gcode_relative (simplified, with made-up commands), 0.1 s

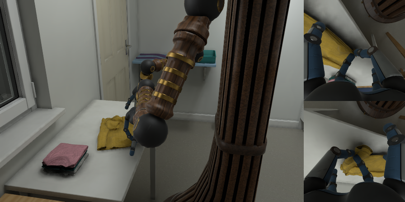R 401 -189 863, 14 4 -99, 47 88 10, 0, tips 0 -12 175, 115 0 177, 0 7 173, -114 0 178. L 380 60 838, 22 2 -98, -97 -13 -22, 0, tips 0 11 175, 116 0 177, 3 -8 173, -116 0 177. Base. Camera 85 1178 1521, 17 -91 -38, -98 -18 -1

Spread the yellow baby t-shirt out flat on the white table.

T1 G91 G1 X3.2 Y0.3 Z3.4 A0.5 B0.7 C-2.1 S0.0
T2 G91 G1 X1.6 Y-0.1 Z0.6 A-0.2 B0.5 C0.4 S0.0
